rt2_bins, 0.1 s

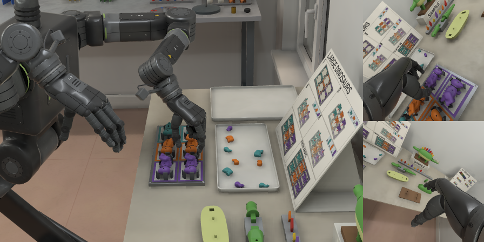R 356 -398 312, 0 0 -100, 100 0 0, 96, tips 15 -12 123, 21 106 124, 4 106 125, -13 107 122, -28 104 102. L 445 0 80, -1 -3 -100, -97 24 0, 31, tips 15 -15 124, 15 -78 125, 6 -44 74, -9 -40 66, -21 -39 60. Base. Camera 779 -1266 827, -24 86 -46, 97 25 -4

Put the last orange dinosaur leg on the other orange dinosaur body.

0 128 128 128 128 128 128 0 128 128 128 128 128 128 128 128 128 128 128 128 128 128 128 145 129 128 129 127 112 170 128 128 128 128 128 128 128 128 128 128 128 128 128 128 128 128 128 128
